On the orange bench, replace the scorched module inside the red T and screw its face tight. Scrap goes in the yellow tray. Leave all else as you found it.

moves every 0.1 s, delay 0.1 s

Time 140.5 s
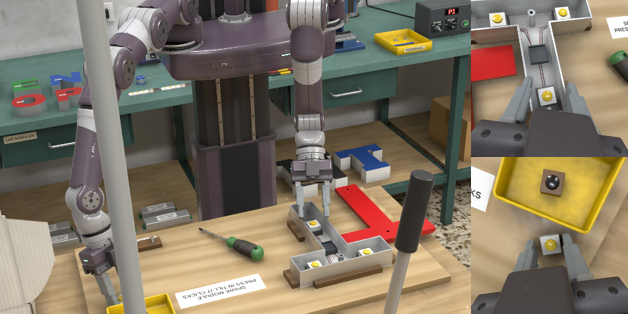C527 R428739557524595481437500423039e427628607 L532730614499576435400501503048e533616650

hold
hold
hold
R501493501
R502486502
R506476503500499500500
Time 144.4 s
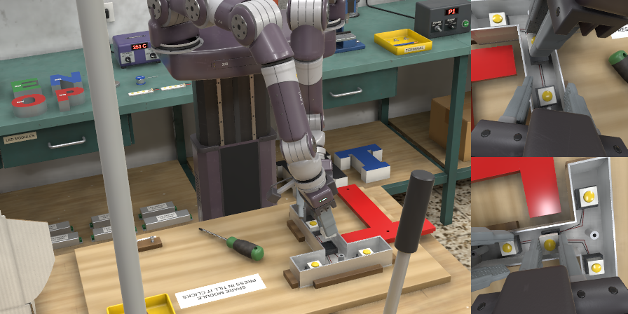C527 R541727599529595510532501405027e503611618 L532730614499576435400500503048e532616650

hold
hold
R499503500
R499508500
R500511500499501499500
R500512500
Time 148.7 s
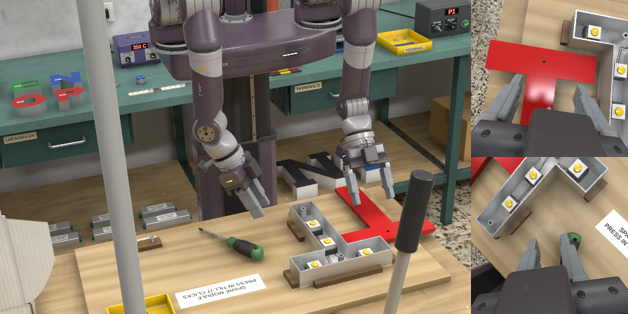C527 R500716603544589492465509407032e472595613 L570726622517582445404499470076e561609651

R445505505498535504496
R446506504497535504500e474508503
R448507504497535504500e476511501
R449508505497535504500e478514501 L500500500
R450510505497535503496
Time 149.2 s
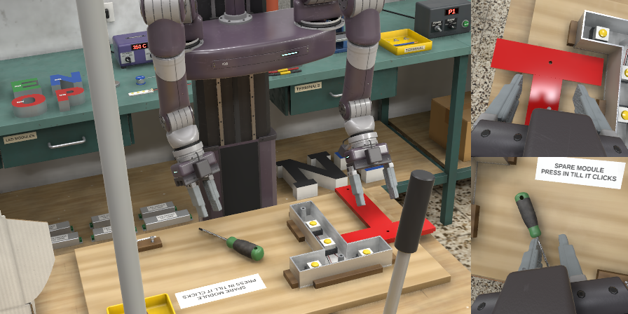C527 R468719605523590463413502451028e453600615 L571726622518582446405500469076e562610651

R450511506497535502500
R451511506496534502500
R452512506496533501500
R460511505496528500500
R472508504497520500500
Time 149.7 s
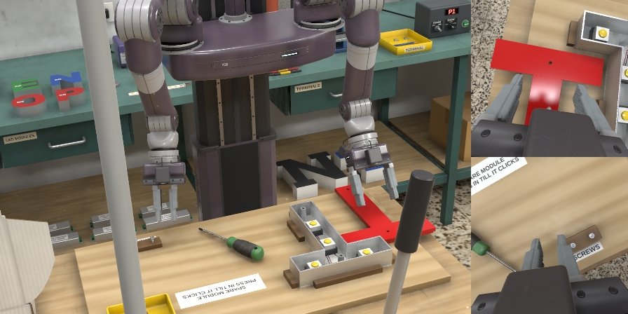C527 R445724608497588453400499504024e442607617 L571726622518582446405500469076e562610651

R484504503498512500500
hold
hold
hold
hold
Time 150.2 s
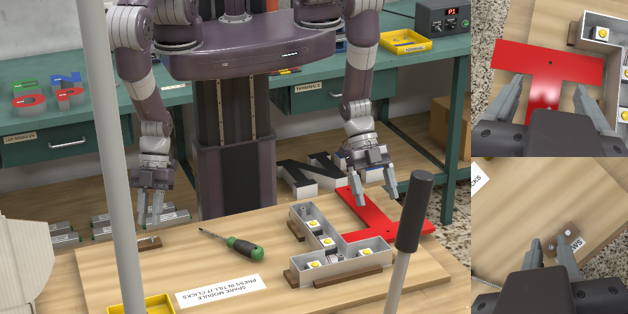C527 R436727609488587452403500524024e437611618 L571726622518582446405500469076e562610651

hold
hold
R501499501
hold
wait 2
R500503501 L500504501
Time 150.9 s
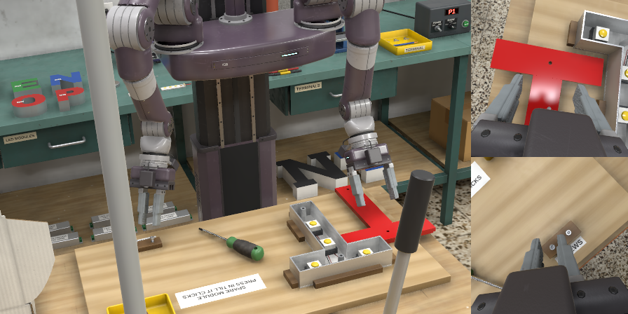C527 R437727609488587452403500524024e438611618 L571726622518582446405500469076e562610651

R500508501500501500500 L500509501
R500513500 L501515501
R500515499 L501520502
R501515501 L501520501
R501512502 L501517501
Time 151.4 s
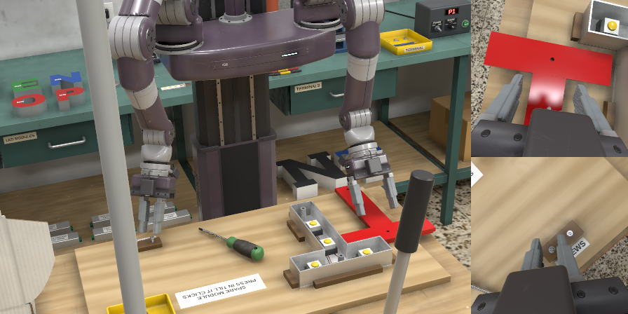C527 R437733608488587452403500525024e438616617 L572734622518582446405500469076e562616651

R500508502 L500512502
R500505501 L500507502
hold
L500500501
R500499501499500500476 L500500501500500500460
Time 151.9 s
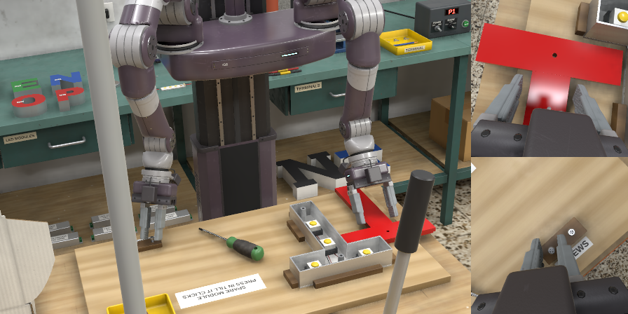C527 R437737608488587452403500525024e438621617 L572739622518582446405500469076e562622651

L500500501500500500460
L500499501500500500460
L500499501500500500490
L500499501500500500490
L500499501500500500490
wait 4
R500497501 L500495501
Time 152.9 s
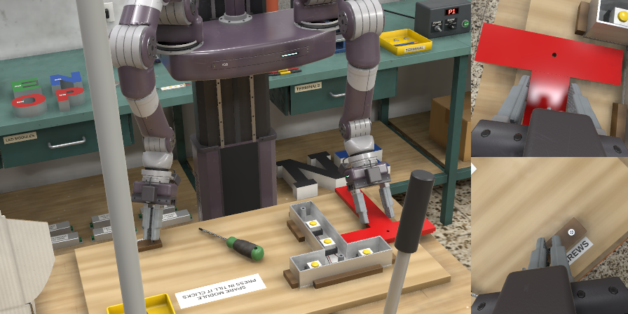C527 R437737608488586451403500525010e438621618 L572739622518582446405500469058e562623651

R500494501 L500490501
R500489501 L500480501
R501484501500499500500 L500470501
R507479499500496500500 L498462499
R515477496500491499500 L494461495
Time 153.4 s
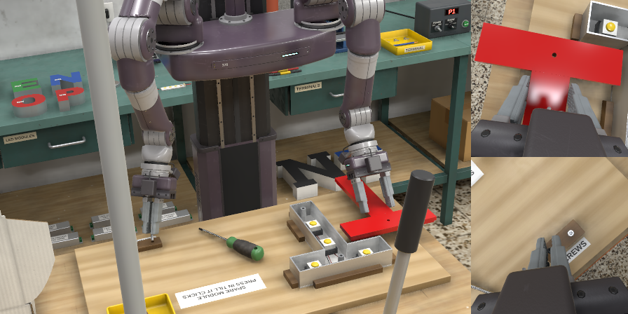C527 R437731608488587451403500524010e438617617 L572730622518582446405500469058e562615651

R527478491500484498500 L487470486
R537481488500478498500 L479481478
R544486486500473498500 L471490470
R548489485500470498500 L466496467
R549491485499468499500 L464499466
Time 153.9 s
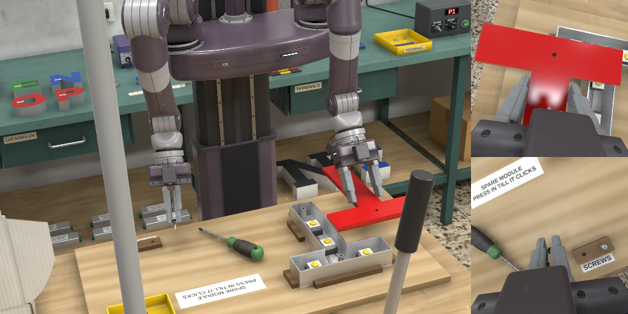C527 R455722602508587451401502487010e447605616 L561719611518582446405500468058e551602649

R549494486499468499500 L465499466
R546496487499471500500 L467498469
R540497490499474501500 L470498472
R530499493499480501500 L478498479
R519500496500487501500 L486498488
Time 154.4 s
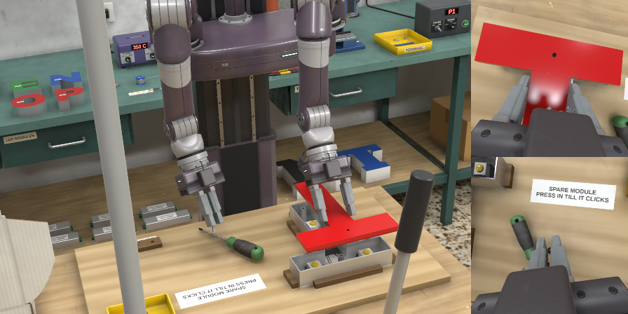C527 R479719595530586460420500440010e459600614 L543719594518582446405500468058e536604644

R510499499500493500500 L494497495
hold
hold
R500500501 L500498502
L500499502
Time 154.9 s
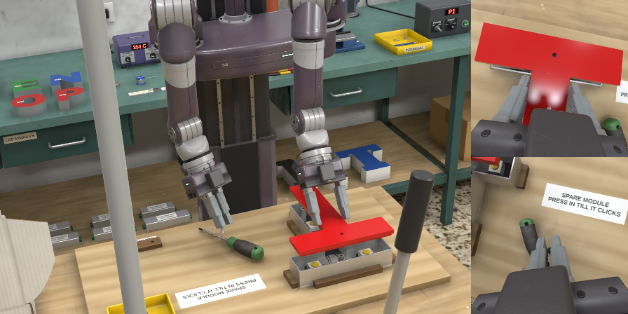C527 R482719594534587463426500433010e462600614 L540719592518582446405500469058e533605643

R500499501 L500502502
L501505502
L501508502
L500511502
L500511502
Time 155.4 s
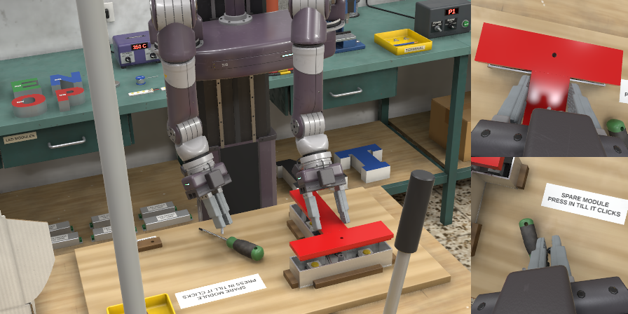C527 R482719594534587463426500433010e462600614 L540723592518582446405500469058e533608643

L500509502
L500508502
L500507502
L500505502
L501503502
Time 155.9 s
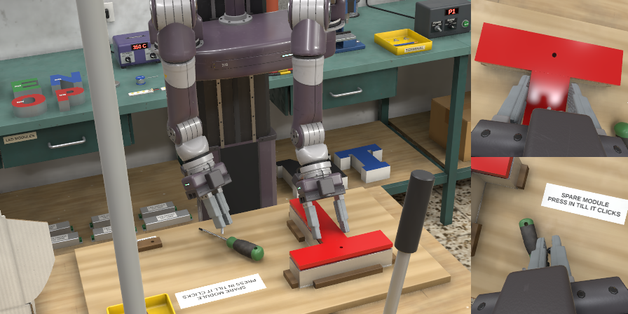C527 R482719594534587463426500433010e462600614 L540729592518582446405500469058e533614642

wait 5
L501499502
hold
hold
L501500502500499500518
hold
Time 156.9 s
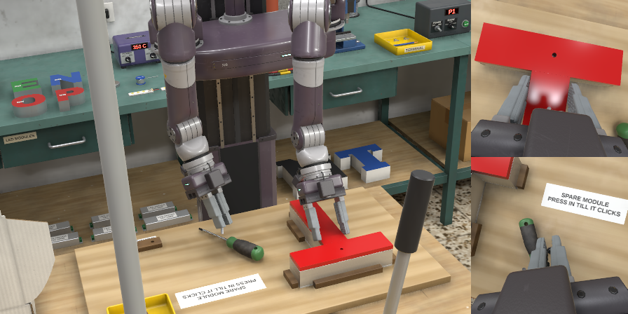C527 R482719594534587463426500433010e462600614 L540729592518582446405500468059e533615642

hold
hold
R504498500
R511496499
R522492496 L501495501
